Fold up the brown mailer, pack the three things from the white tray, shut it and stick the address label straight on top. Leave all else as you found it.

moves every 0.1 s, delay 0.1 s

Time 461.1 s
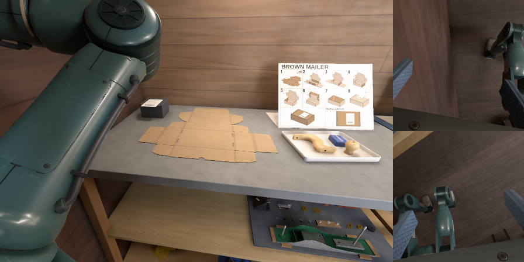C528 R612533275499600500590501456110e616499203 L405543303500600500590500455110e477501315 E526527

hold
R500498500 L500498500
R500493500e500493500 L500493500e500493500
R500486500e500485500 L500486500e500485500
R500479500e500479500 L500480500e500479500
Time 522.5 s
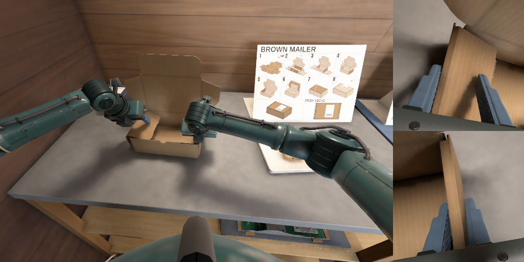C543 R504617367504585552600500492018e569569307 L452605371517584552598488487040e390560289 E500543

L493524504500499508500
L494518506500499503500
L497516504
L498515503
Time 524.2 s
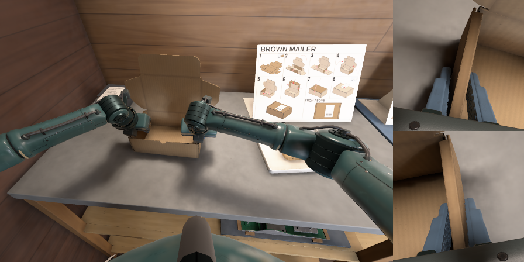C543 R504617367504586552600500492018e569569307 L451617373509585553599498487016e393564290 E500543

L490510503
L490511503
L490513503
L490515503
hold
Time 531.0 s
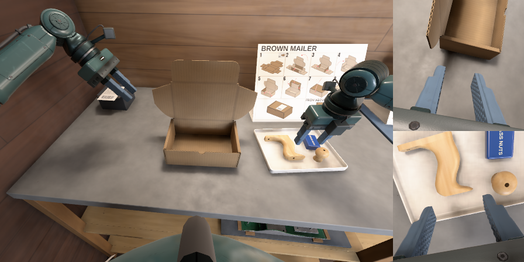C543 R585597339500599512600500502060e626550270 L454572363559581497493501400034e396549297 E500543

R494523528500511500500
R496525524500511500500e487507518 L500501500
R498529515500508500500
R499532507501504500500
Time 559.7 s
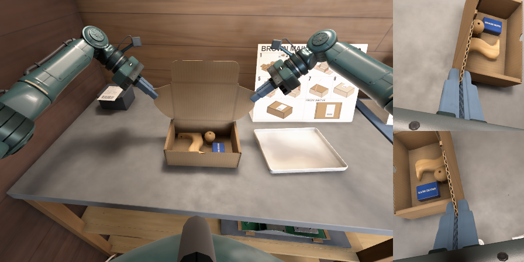C543 R545578370433574502507503600002e603548297 L469579373567574495494498400002e412552305 E500543

R498501488503529499500 L500501488502471500500
R496501486501535500500 L502500487500464501500
R494501486500538500500 L504500486499462500500e467498475
R492501487500536500500 L505501488499463500500e478494483
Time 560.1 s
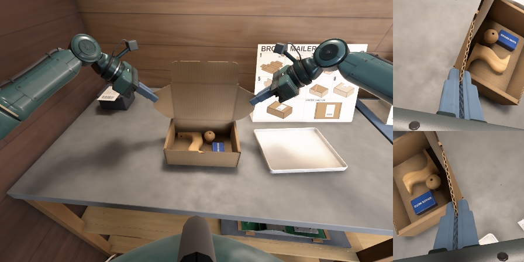C543 R544579365440574529543500590002e615547286 L470579369564574522531501405002e396557295 E500543

R491501489500534500500 L506501489498465500500e492503492
R490502490500535500500e496507505 L508502490498464500500e508518501
R488502491500537500500e485522515 L509503490499462500500e520528508
R487503491502538501500e476527523 L510504491501461499500e527525513
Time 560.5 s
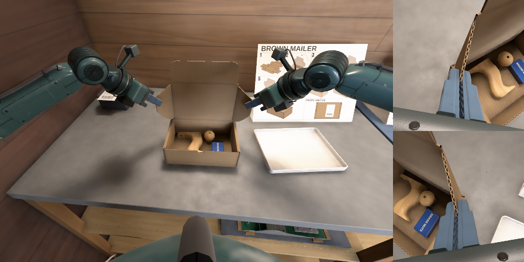C543 R540578360462574555582499558002e618545283 L473579363545573550574501432002e392559290 E500543

R487505491505538502500e470522527 L511506491504461498500e530520515
R487507491509536502500 L510508490508463497500
R489509490512532503500 L508510489511467495500
R492512489516525503500 L505513488515474495500
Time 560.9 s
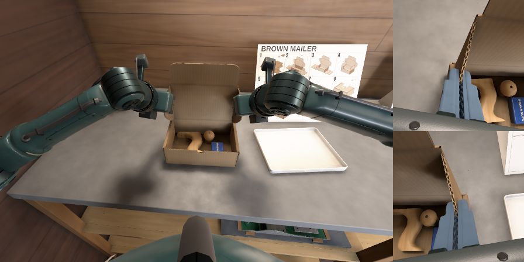C543 R534580356495567574600499509002e607555293 L479580358515567573598502478002e403568296 E500543

R496514487520517503500 L502515487519482495500
R499517486522510501500 L498518487522489497500
R501519486524506500500e496524494 L496520487524494498500
R503521487524503499500e498521492 L495521489525497499500
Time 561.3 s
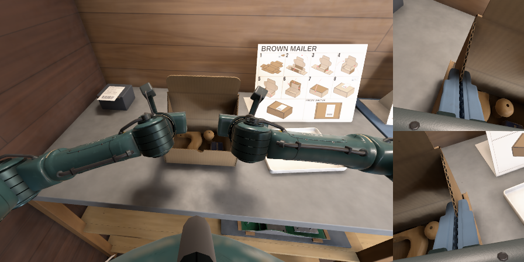C543 R530584351512544589599504485002e598564296 L482585353500544590600496502002e409578293 E500543

R504520489523500498500e500519491 L494521491524500501500
R506517492518498496500e504513491 L493517494519502503500
R507511495510494494500e511502491 L492511497512505506500
R508506498504494493500e514494492 L492505500505505507500
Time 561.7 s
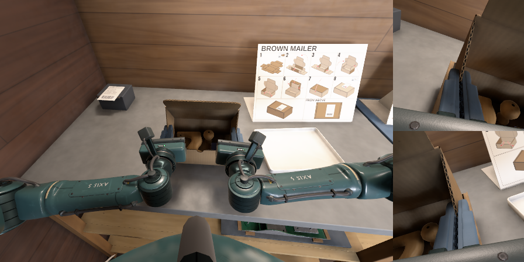C543 R530591346510512599599505490002e598571293 L481592348503513599600494498002e404585285 E500543

hold
L495502503500499501500
hold
R504502500
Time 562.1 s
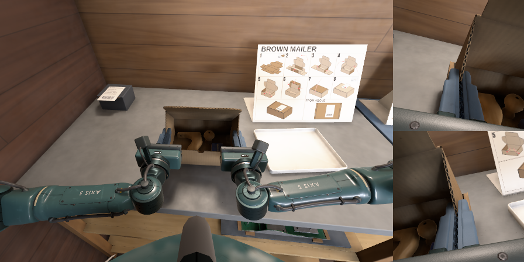C543 R531593346504508600600499496002e602570291 L480593347510509599600501490002e400583283 E500543

hold
L496501503500497500518
hold
hold
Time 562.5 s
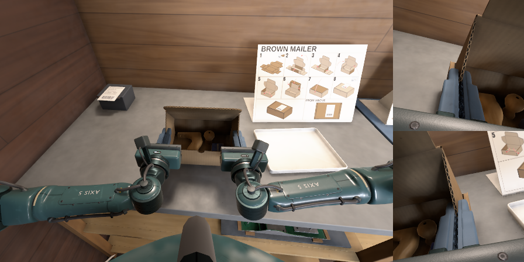C543 R532593346505508600600499495002e602570291 L480593347509508599600501491008e400583283 E500543

hold
L499500493
L498499478e495501496
L492495470
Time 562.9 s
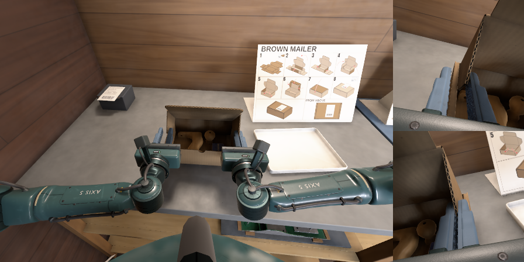C543 R532593346505508600600499495002e602570291 L479593347507508599600501492020e400583283 E500543

L481487477
L472483490496501503500
L470480503488505507500
L476479510482508511500e467452495
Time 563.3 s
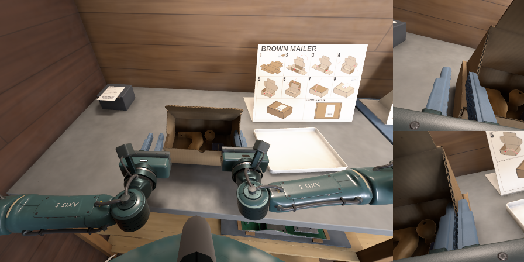C543 R532593346505508600600499495002e602570291 L472589338508511599600502492020e392580279 E500543

L485479511478509513500e477450503
L493480510476510514540e486453508
L497480509475511514540
L498478509475513515540
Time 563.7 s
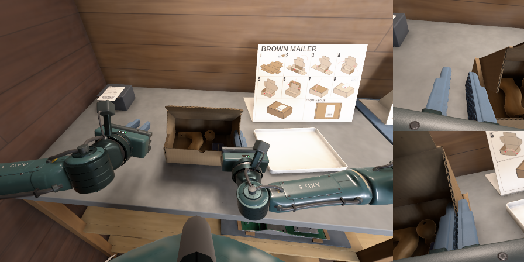C543 R532593346505508600600499495002e602570291 L464581342515540590596516477023e382560279 E500543

L500477509474514515535
L503474509472517517500e514469523
L506472508471520519500e525468531
L514472506471523520500
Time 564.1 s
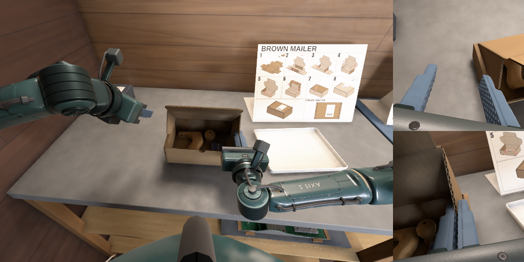C543 R532593346505508600600499495002e602570291 L464571347517572567584525452059e384545285 E500543

L522474504472525520500
L529478503474528519500
L532480502477531517500
L535485502480534514500e558466522
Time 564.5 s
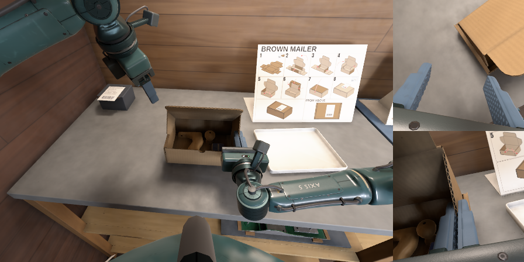C543 R532593346505508600600499495002e602570291 L471560349510595529554520418067e402532301 E500543

L537489503484535511500e554466513
L539495503489532506500e549473508
L540501503493526502500
L540506504497515500500
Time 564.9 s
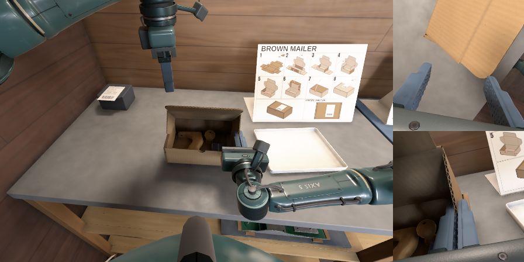C543 R532593346505508600600499495002e602570291 L486555350500600503507503400067e425519308 E500543

L539510504
L530519503
L519528501
L508529494
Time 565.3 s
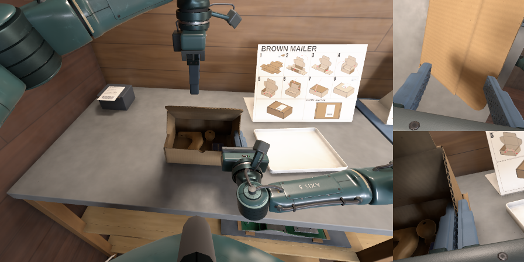C543 R532593346505508600600499495002e602570291 L501559351500600500494500400067e440520310 E500543

L502524486
L499521485e486507501
L499522488
L499524493500500501500
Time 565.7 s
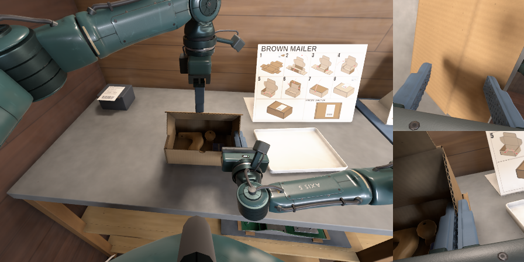C543 R532593346505507600600498495002e602570291 L503569347501600500494500400066e437526311 E500543

L499525498500500501506
L500526503498500501500
L500525507498500500494
L500520508508500500500
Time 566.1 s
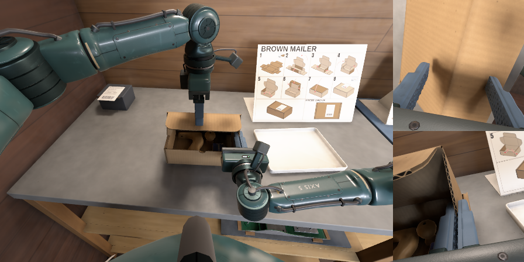C543 R532593346505507600600499495002e602570291 L503578345500600499494499400072e436530312 E500543

L500513510519499499495
L500506506516500499500
L500503501504500500516
L501499496485500502500
